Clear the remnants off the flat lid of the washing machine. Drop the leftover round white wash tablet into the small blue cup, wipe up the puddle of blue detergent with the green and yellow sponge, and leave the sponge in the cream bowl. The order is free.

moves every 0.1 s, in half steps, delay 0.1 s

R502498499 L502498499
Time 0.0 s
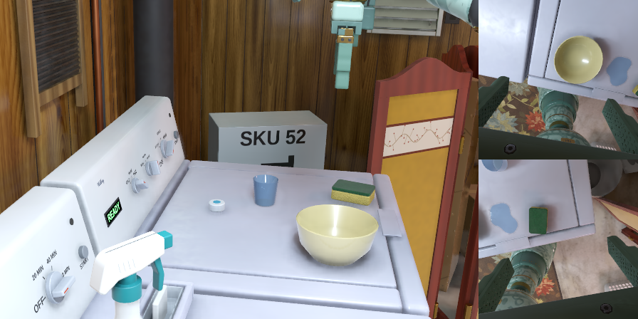C519 R568551624500600500511500599110e632520650 L543552510501600500511500599110e585513453

L500486500500500504500
L498466501501500513500
L496442502503500523500
R502500499 L496424500504500529500
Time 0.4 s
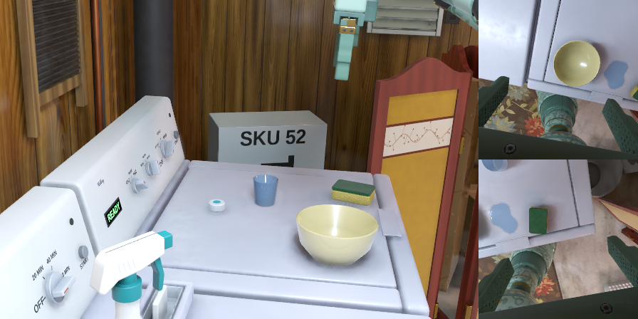C519 R568551624500600500511500599110e632520649 L543545510492600501511500599110e587510452

L496416500505500531500
L494414501505500531500
L494412501504500533500
L494410501504500533500
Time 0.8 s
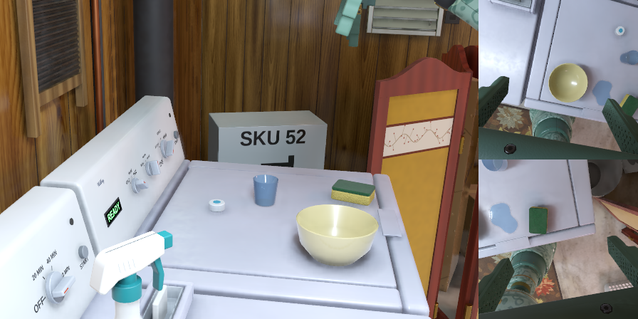C519 R568551623500600500511500599110e632520650 L541526510468595504512500599110e593502451

L494410501504500533500
L494410501504500533500
L494410501504500533500
L496410500505500531500
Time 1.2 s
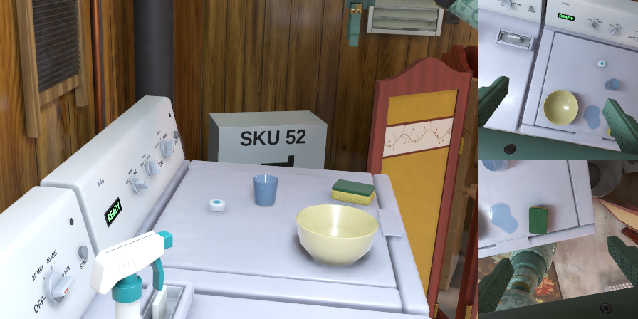C519 R568551623500600500511500599110e632520650 L539506510445583506512500599110e598497451

L496422502505500526500
L498440501503500523500
L498464501502500514500
hold
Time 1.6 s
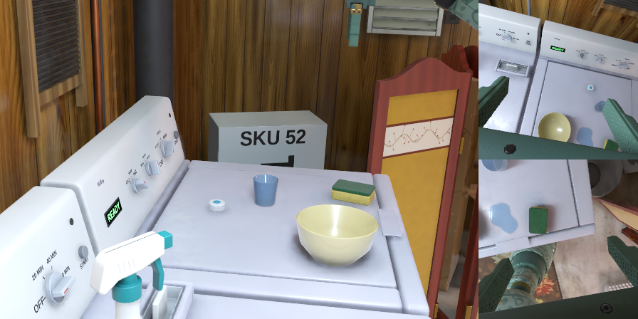C519 R568551623500600500511500599110e632520650 L539493510433574508512500599110e601494452

hold
L501500497
hold
R500502500 L502504499e494508501
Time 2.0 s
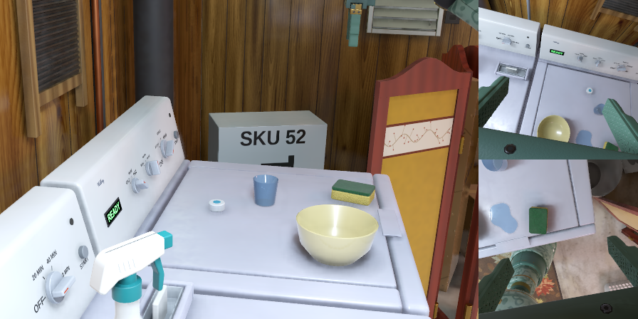C519 R568551623500600500511500599110e632520650 L538492510432573508512500599110e601494452

R500514500e502506499 L500514500e494516501
R498528501e502516499 L496528502e497524499
R498538501e501528502 L496540500e498532496
R500546500e500536504 L497548499e497538493
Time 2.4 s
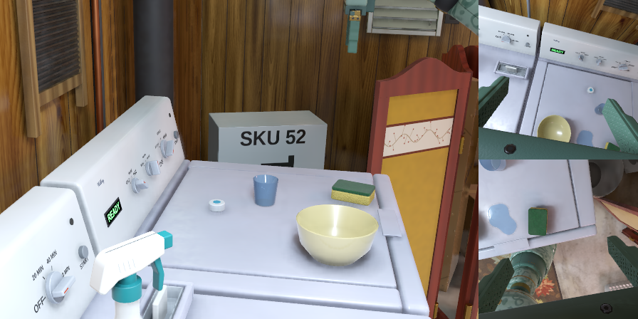C519 R568557624500600500511500599110e632523650 L538498510432573508512500599110e600499452

R500554500e501542506 L500554500e494542492
R500546500e498540505 L502546499e496540495
R500542500e497538503 L502544499e497538497
R502544499499500498500e499536503 L500546500499500498500e494540496
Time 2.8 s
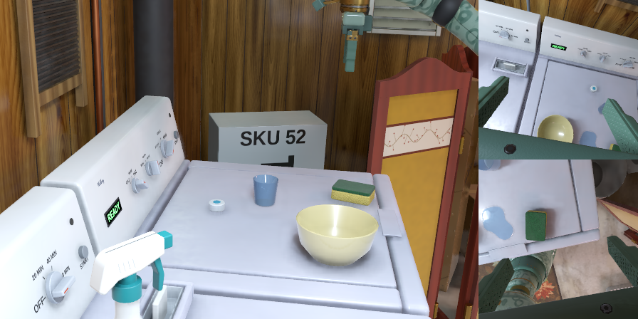C519 R568568624500600500511500599110e632533651 L537510510432573508512500599110e599508450

R502540499e501530502 L500540500e495536498
R500536500e504522500 L500536500e497534497
R502538499e506518498 L504536498e496536495
R502538499e508514494 L504538498e496536495
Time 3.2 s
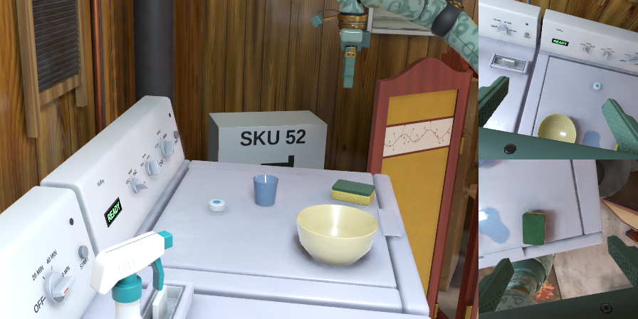C519 R568578624501600500511500599110e633538651 L537519510433574508512500599110e598516449

R500538500e507520497 L502540499e496536495
R496542500e498530501 L502538499e498534496
R492550501499500498500e487540501 L502536499e498534496
R490546502500500496500e483542501 L504530500e501532497
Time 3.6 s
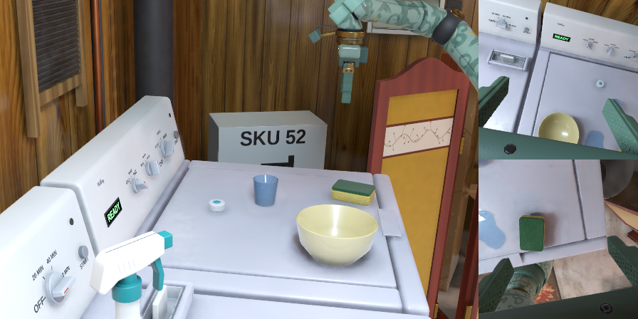C519 R567588624501600500511500599110e632545651 L537528510433574508512500599110e597524448

R492532501e485534500 L506520499501500502500e504524500
R497512499 L506506499
L506498499
hold
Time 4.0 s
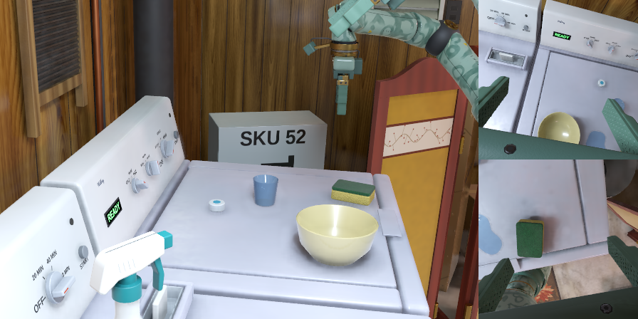C519 R565591624503600500511500599110e631549651 L538530510432573508512500599110e598527448

hold
hold
R477512486499498503497e478516499
R452524471501496508491e455528496
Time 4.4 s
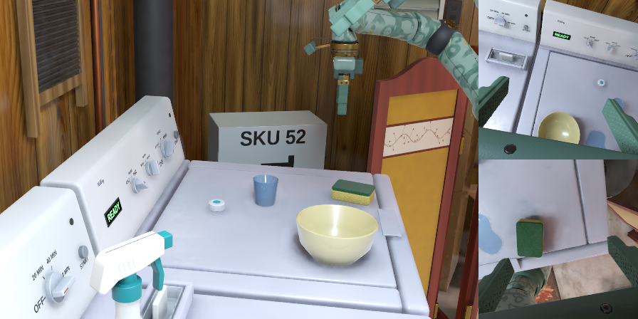C519 R564593623502600499510500599107e629550651 L539530510432573508512500599110e598527448

R430534459500496511500
R417538449499496513494
R413542444502494514500
R411542445503494516494
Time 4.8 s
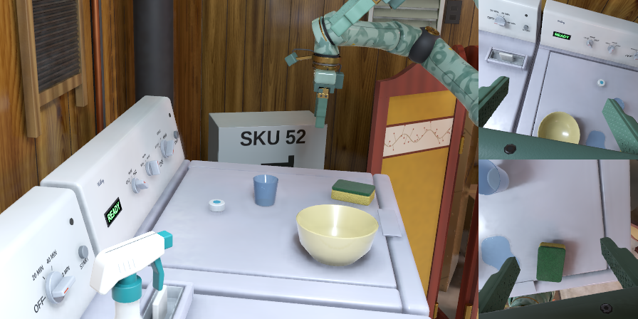C519 R546601612494600500507500600095e614554645 L538530510432573508512500599110e598527448

R411540445501494517500
R411540445501492517495
R411540445501492517500
R411542445501494517494
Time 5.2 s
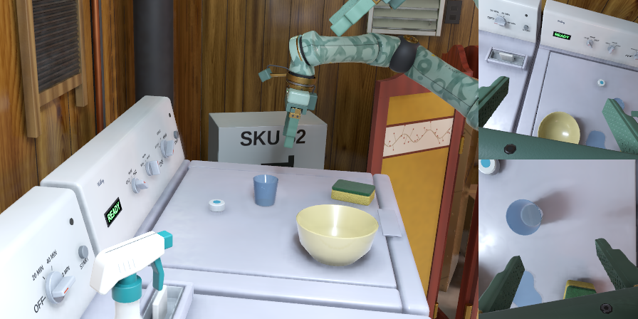C519 R527610600483598500501501600084e600560635 L538530510432573508512500599110e598527448

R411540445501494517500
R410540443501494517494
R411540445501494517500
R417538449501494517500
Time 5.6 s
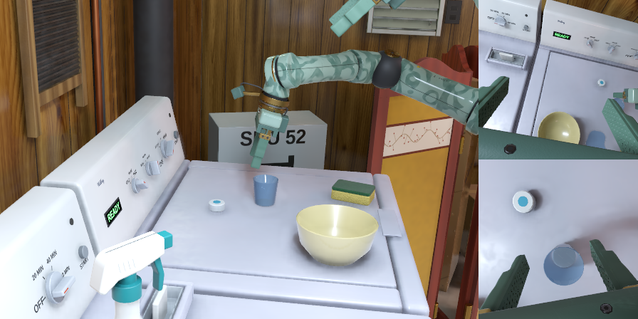C519 R505621586471596499497500600072e588568621 L538530510432573508512500599110e598527448

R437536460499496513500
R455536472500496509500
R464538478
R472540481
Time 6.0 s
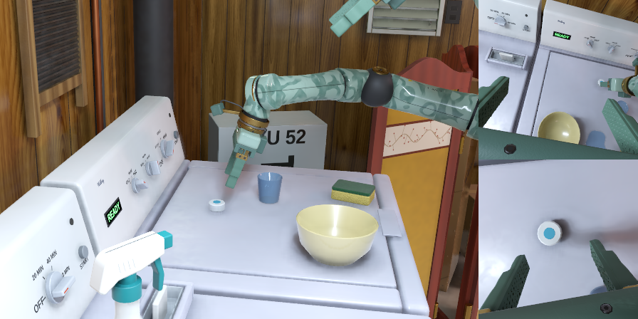C519 R496629580467594497494501600072e582576609 L538530510432573508512500599110e598527448

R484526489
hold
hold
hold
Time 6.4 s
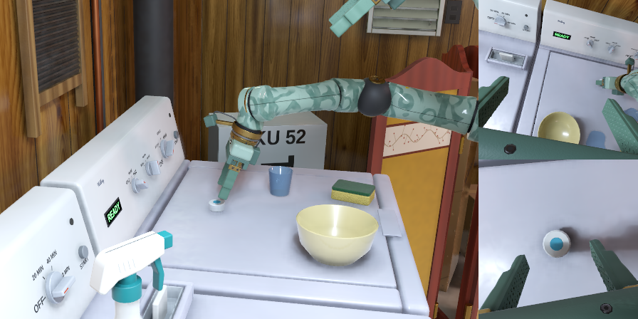C519 R494632579466594497494501600072e580579606 L538530510432573508512500599110e598527448

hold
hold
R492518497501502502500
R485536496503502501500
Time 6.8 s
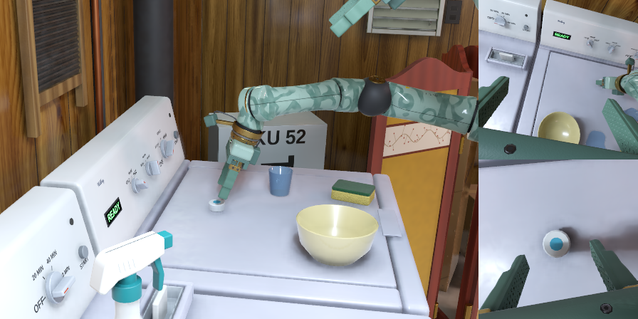C519 R493634579466594498495500600072e580580605 L538530510432573508512500599110e598527448

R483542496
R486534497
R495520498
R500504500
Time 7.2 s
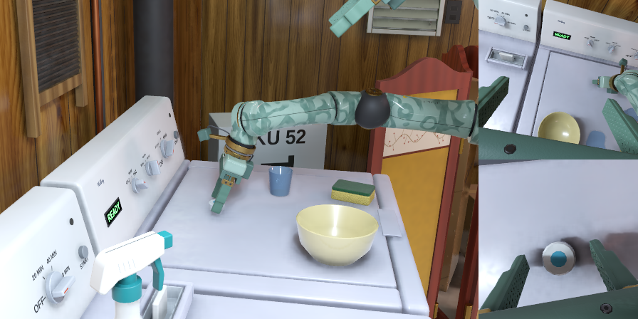C519 R490641578466594499495500600072e578585600 L538530510432573508512500599110e598527448

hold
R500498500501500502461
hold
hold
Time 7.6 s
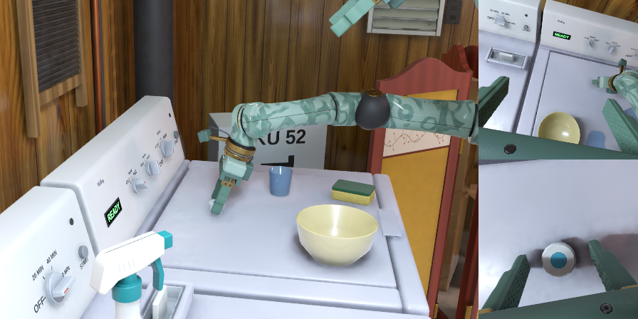C519 R490641578465594499495499600039e579585600 L538530510432573508512500599110e598527448

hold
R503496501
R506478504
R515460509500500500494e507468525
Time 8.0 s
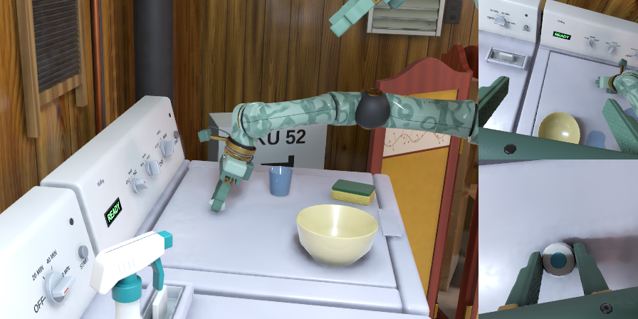C519 R491639579465594499495499600037e579584601 L538530510432573508512500599110e598527448

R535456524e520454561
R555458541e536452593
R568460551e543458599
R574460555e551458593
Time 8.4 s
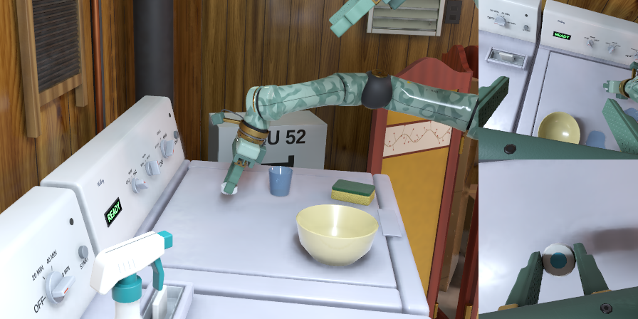C519 R501630586465593499495499600037e586574619 L538530510432573508512500599110e598527448

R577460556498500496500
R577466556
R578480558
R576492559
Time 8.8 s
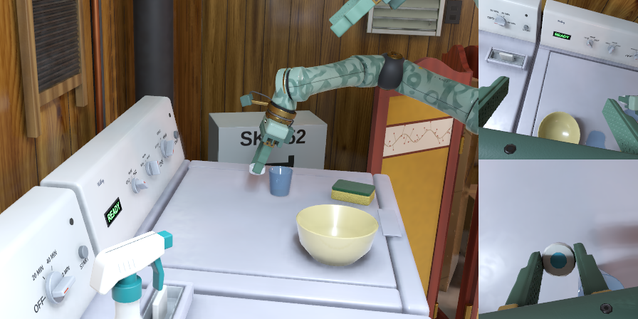C519 R517623599465594499495500600037e599568637 L538530510432573508512500599110e598527448

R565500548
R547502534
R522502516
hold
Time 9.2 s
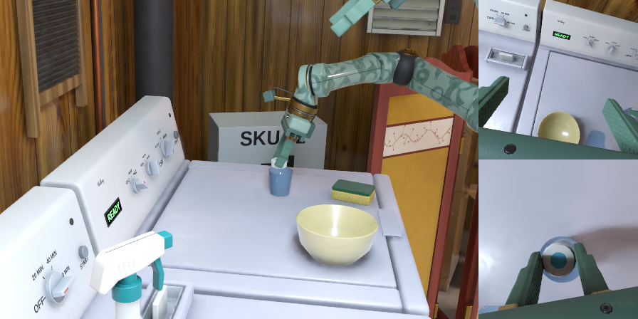C519 R528623607465594499495500600037e608568646 L538530510432573508512500599110e598527448

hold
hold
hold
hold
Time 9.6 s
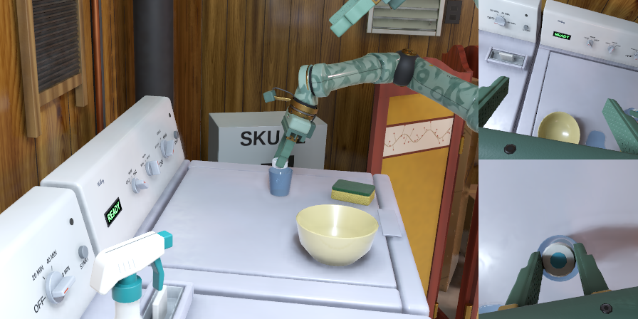C519 R527623607466594499495499600037e608568646 L538530510432573508512500599110e598527448

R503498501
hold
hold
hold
